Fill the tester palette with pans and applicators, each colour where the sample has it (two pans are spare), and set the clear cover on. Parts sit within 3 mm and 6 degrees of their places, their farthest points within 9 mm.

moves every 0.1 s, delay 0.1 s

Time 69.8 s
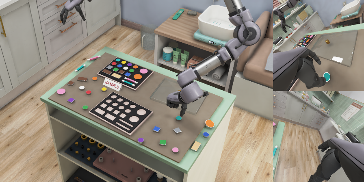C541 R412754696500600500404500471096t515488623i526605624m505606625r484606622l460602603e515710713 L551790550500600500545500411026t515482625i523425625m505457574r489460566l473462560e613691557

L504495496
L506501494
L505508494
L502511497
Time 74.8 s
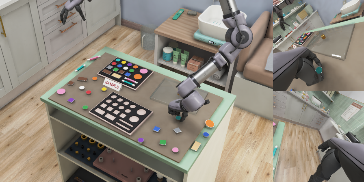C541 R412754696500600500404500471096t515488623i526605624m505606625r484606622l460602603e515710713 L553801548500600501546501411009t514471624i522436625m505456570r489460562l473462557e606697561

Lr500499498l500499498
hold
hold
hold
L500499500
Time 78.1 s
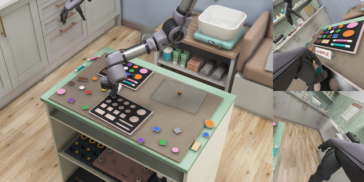C541 R412754696500600500404500471096t515488623i526605624m505606625r484606622l460602603e515710713 L472795587500600500546500411010t515471624i522437625m505456567r488459559l473461554e544709593

hold
hold
L501498497
L501496495
L502498494
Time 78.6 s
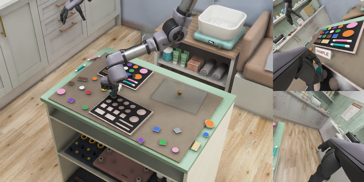C541 R412754696500600500404500471096t515488623i526605624m505606625r484606622l460602603e515710713 L472794586500600500546500411010t515471624i522437625m505456567r488459559l473461554e544709592

L502501495
hold
L500502499
hold
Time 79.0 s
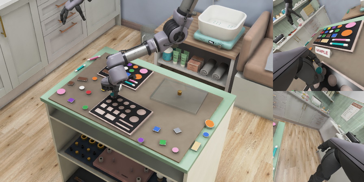C541 R412754696500600500404500471096t515488623i526605624m505606625r484606622l460602603e515710713 L473795584500600500546500411010t515471624i522437625m505456567r488459559l473461554e544709591

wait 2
L500500501
L500501503
L500501504
L501502503
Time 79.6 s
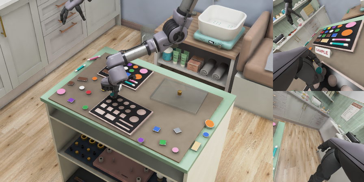C541 R412754696500600500404500471096t515488623i526605624m505606625r484606622l460602603e515710713 L472795585500600500546500411010t515471624i522437625m505456567r488459559l473461554e544709592

L501503502499500500500
L500504501t500497499i500503499r500500501
L500503500t500499500i500501500
L499502499t500501500i500499500r500500499
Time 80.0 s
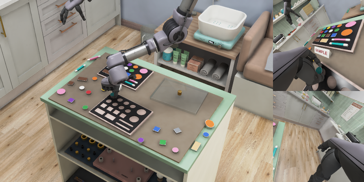C541 R412754696500600500404500471096t515488623i526605624m505606625r484606622l460602603e515710713 L473797586500600500546499411010t514471624i522436625m505456567r488459560l473461554e544709592

Lr500500499
L500500500t500501500i500499500
Li500498500
Lt500503500i500496500
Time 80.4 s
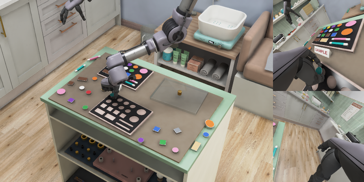C541 R412754696500600500404500471096t515488623i526605624m505606625r484606622l460602603e515710713 L473797586500600500546500411012t514473624i522435625m505456567r488459559l473461554e544709592

L500499500
hold
Lm500500502r500501502l500500502
Lt501501500m500500504r500501504l500501503
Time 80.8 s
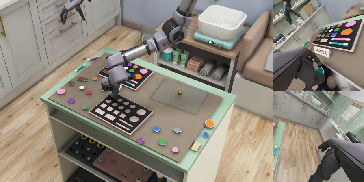C541 R412754696500600500404500471096t515488623i526605624m505606625r484606622l460602603e515710713 L473796586500600500546499411016t514475624i522432625m505456567r488459559l473461554e544709592

Li500499500m500500505r500501505l500501504
Lm500500504r500500504
Lr500500503
Ll500500501
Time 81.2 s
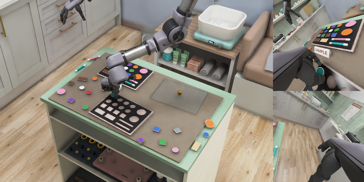C541 R412754696500600500404500471096t515488623i526605624m505606625r484606622l460602603e515710713 L473796586500600500546500411017t515476624i522431625m505456573r489460565l473462559e544709592

Lm500500501
hold
hold
hold
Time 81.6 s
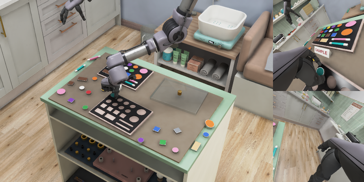C541 R412754696500600500404500471096t515488623i526605624m505606625r484606622l460602603e515710713 L473796586500600500546500411018t515476624i522431625m505456574r489460566l473462559e544709592

hold
hold
hold
hold
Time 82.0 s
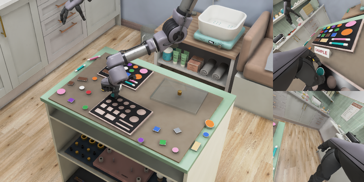C541 R412754696500600500404500471096t515488623i526605624m505606625r484606622l460602603e515710713 L473796586500600500546500411018t515476624i522431625m505456574r489460566l473462559e544709592

hold
hold
L500500499500500501500t500498500i500502500
L501501498499500502500t500495500i500504500
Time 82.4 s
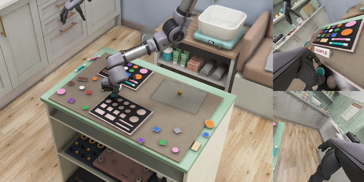C541 R412754696500600500404500471096t515488623i526605624m505606625r484606622l460602603e515710713 L473796586500600500546500411018t515476624i522431625m505456574r489460566l473462559e544709592

L501501498500500501500
L501501499501500499500t500496500i500504500
Lt500501500i500504500
L500500500500500499500t500499500i500501500
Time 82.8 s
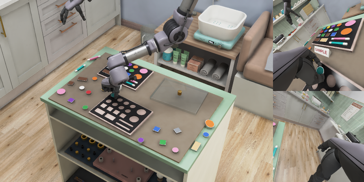C541 R412754696500600500404500471096t515488623i526605624m505606625r484606622l460602603e515710713 L473797585499600500546500411011t515472624i522435626m505456574r489460566l473462559e544709592

Lt501494499i500504499m500500498r500500498l500500499
Lm500500497r500500497l500500497
L501500500t501493499i500505499m500500497r500500497
L502500500t500496499i500503499l500500499
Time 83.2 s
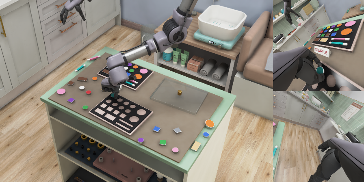C541 R412754696500600500404500471096t515488623i526605624m505606625r484606622l460602603e515710713 L473797585500600500546500411010t515471624i522435625m505456572r489460563l473462557e544709592

L503501499t500499500i500501500m500500501r500500501l500500501
Lt500502500i500499500m500500502r500500502l500500502
Lt500503500i500499500
Lt500503500i500499500
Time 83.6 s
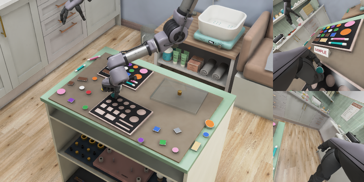C541 R412754696500600500404500471096t515488623i526605624m505606625r484606622l460602603e515710713 L474797585500600500546500411010t515470624i522435626m505456572r489460564l473462558e545709592

Lt500503500i500498500
L500500500t500504500i500496500
Li500495500
hold
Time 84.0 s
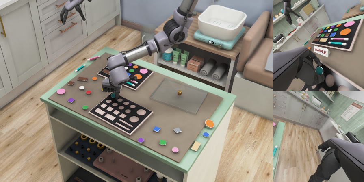C541 R412754696500600500404500471096t515488623i526605624m505606625r484606622l460602603e515710713 L474797585500600500546500411015t515475624i522432625m505456573r489460564l473462559e545709592

Li500499500
hold
hold
hold
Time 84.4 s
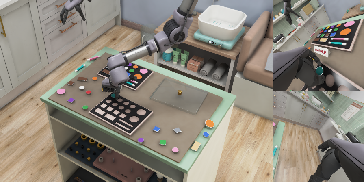C541 R412754696500600500404500471096t515488623i526605624m505606625r484606622l460602603e515710713 L474797585500600500546500411017t515476624i523430625m505456573r489460564l473462559e545709592

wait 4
L501495500
L502489499t500503500i500498500
L510482495m500500501r500500501
L519478489500501500500l500500501
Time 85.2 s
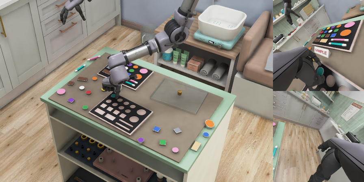C541 R412754696500600500404500471096t515488623i526605624m505606625r484606622l460602603e515710713 L474794584500600500546500411019t515477624i523429625m505456573r489460565l473462559e549710592

L534481481500502500500m500500501r500500501
L545486475500502500500
L551492472501503500500
L552496471
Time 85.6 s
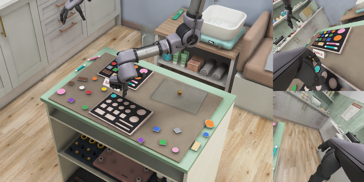C541 R412754696500600500404500471096t515488623i526605624m505606625r484606622l460602603e515710713 L489787577500600499544500410021t515479624i523429625m505456574r489460566l473462559e567713586

L551499470500503499500
L552501471500503499500
L551501472
L552500471501502500500
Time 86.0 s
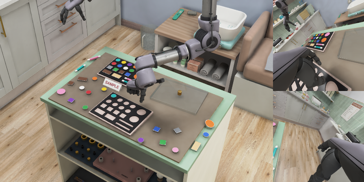C541 R412754696500600500404500471096t515488623i526605624m505606625r484606622l460602603e515710713 L510786565500600500541500409021t515479624i523429625m505456574r489460566l473462560e586709574

L552500471500503500500
L551500471500503500500
L551500472500503500500
L551500471
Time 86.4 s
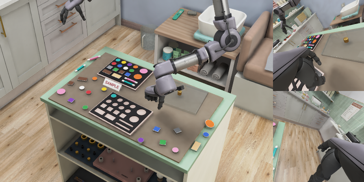C541 R412754696500600500404500471096t515488623i526605624m505606625r484606622l460602603e515710713 L534786552500600500537500407021t515479624i523429625m505456574r489460566l473462560e602699561

L551500472500502500500
L551501472500503500500
L551501472
L550501472501502500500
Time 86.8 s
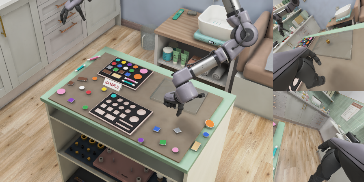C541 R412754696500600500404500471096t515488623i526605624m505606625r484606622l460602603e515710713 L554786541499600499534500406021t515479624i523429625m505456574r489460566l473462560e612686550

L551504471501503499500
L550509472500503499500
L543516476500502500500
L537521480500502500500
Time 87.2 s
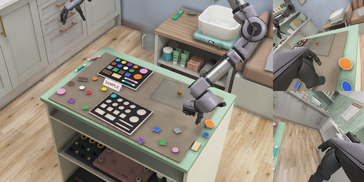C541 R412754696500600500404500471096t515488623i526605624m505606625r484606622l460602603e515710713 L572789531500600500531500405021t515479624i523429625m505456574r489460566l473462560e613681545

L521521489
L509519495
L502513499
L500508500
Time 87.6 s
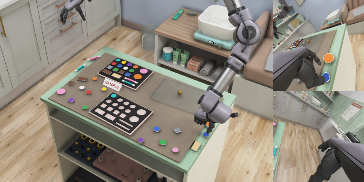C541 R412754696500600500404500471096t515488623i526605624m505606625r484606622l460602603e515710713 L580797527499600501529501404021t515479624i523429625m505456574r489460566l473462560e607687548

hold
hold
hold
hold
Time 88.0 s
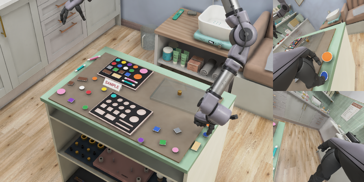C541 R412754696500600500404500471096t515488623i526605624m505606625r484606622l460602603e515710713 L580798527500600500529500404021t515479624i523429625m505456574r489460566l473462560e606688548

hold
L500500498
L499500495
L499500493
L499500494
L500500496
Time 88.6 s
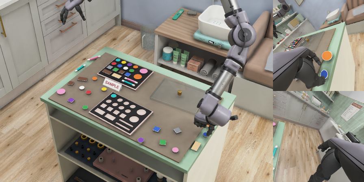C541 R412754696500600500404500471096t515488623i526605624m505606625r484606622l460602603e515710713 L580798525500600500529500404021t515479624i523429625m505456574r489460566l473462560e604689548

L500500497
hold
hold
hold
